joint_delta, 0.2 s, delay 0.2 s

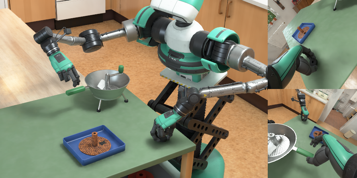R joints 88 32 -41 61 97 -106 -45, 592 -190 167, -27 5 -96, 17 99 1, 46, tips 15 17 124, 24 77 126, 6 78 126, -10 40 66, -21 39 59. L joints 121 82 -120 129 73 -41 16, 465 217 17, -1 -1 -100, -81 59 0, 24, tips 15 -26 124, 24 -64 126, 6 -66 125, -10 -40 62, -21 -40 57. Torso joints 139. Base. Camera 1641 1143 1034, -65 -60 -47, -69 72 3

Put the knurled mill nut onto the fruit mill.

R507491495477490502483501t500500500m500501500r500500499l501500499 L499500499499500501499484t502483495i499509497m500507497r500500496l500499497 B500500500
